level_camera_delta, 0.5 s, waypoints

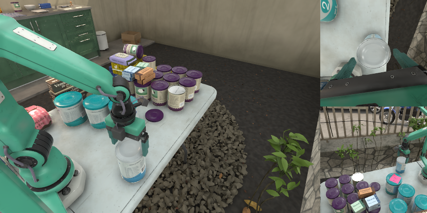R -102 444 354, 0 100 0, 91 0 -41, 109. Camera 599, 0 62 79, 100 0 0

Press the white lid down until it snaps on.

R500492500500500500470
